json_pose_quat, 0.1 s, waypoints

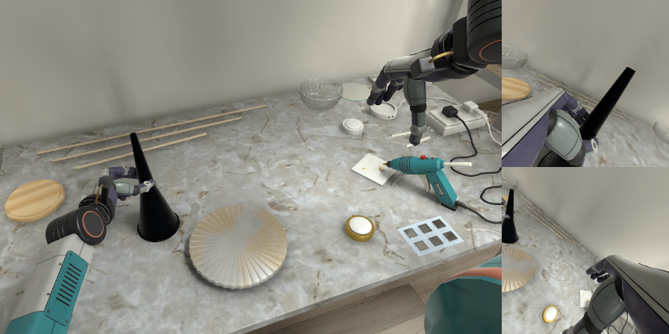R 495 -131 385, 0 0 -100, 100 0 0, 93, tips 15 -10 122, 21 103 119, 4 105 123, -13 105 119, -28 101 98. L 732 293 168, 38 -82 -43, -91 -42 0, 25, tips 15 -24 122, 23 -64 123, 6 -65 123, -8 -29 71, -17 -31 62. Camera 91 255 740, 70 -24 -67, -33 -94 -1
{"right": {"position": [0.495, -0.131, 0.385], "rotation": [0.000, -0.707, -0.707, 0.000], "gripper": 0.093, "thumb": [0.015, -0.010, 0.122], "index": [0.021, 0.103, 0.119], "middle": [0.004, 0.105, 0.123], "ring": [-0.013, 0.105, 0.119], "little": [-0.028, 0.101, 0.098]}, "left": {"position": [0.732, 0.293, 0.168], "rotation": [0.287, 0.712, -0.453, 0.452], "gripper": 0.025, "thumb": [0.015, -0.024, 0.122], "index": [0.023, -0.064, 0.123], "middle": [0.006, -0.065, 0.123], "ring": [-0.008, -0.029, 0.071], "little": [-0.017, -0.031, 0.062]}}

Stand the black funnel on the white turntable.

{"left": {"rotation": [0.288, 0.713, -0.453, 0.452], "gripper": 0.011, "thumb": [0.017, -0.047, 0.114], "index": [0.022, -0.054, 0.120], "middle": [0.006, -0.054, 0.119], "ring": [-0.008, -0.029, 0.068], "little": [-0.016, -0.030, 0.059]}}
